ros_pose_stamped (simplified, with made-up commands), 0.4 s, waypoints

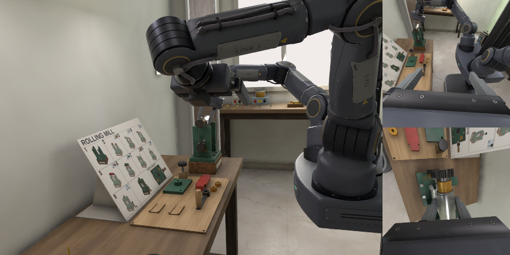R 556 -311 228, 35 0 -94, 94 -1 35, 39. L 358 349 389, -15 -87 -47, -99 16 2, 110. Base. Camera 232 996 459, 28 -94 -19, -96 -27 -5
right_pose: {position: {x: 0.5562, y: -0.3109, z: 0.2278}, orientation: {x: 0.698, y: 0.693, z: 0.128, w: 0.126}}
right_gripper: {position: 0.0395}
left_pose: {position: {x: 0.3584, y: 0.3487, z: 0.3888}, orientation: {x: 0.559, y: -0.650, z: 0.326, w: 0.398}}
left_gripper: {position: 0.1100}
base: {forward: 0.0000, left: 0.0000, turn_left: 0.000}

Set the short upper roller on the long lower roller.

right_pose: {position: {x: 0.5553, y: -0.3104, z: 0.2027}, orientation: {x: 0.698, y: 0.693, z: 0.130, w: 0.127}}
right_gripper: {position: 0.0296}
left_pose: {position: {x: 0.3583, y: 0.3488, z: 0.3888}, orientation: {x: 0.559, y: -0.650, z: 0.327, w: 0.399}}
